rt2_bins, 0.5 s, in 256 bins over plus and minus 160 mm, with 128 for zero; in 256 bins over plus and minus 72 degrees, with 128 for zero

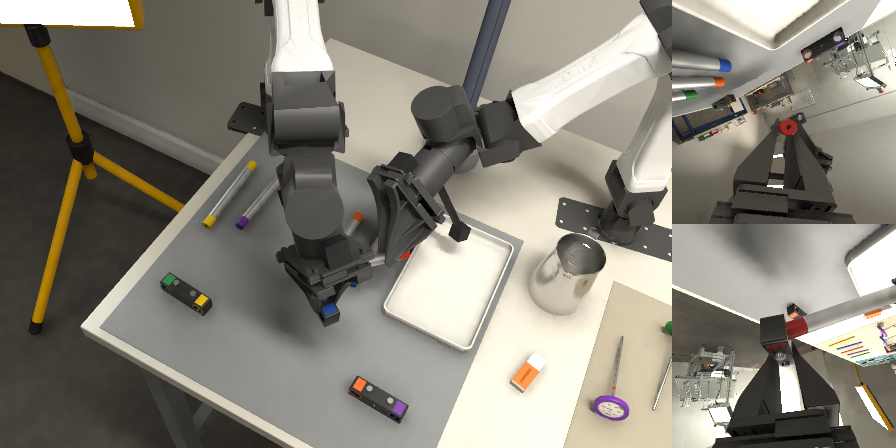R 443 -95 938, 39 41 -82, -74 68 -2, 20. L 330 -38 908, 87 -37 -33, 49 66 57, 14. Camera 820 3 1640, -57 -14 -81, -33 94 7

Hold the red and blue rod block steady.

0 128 128 128 128 128 128 222 126 128 135 133 135 130 242
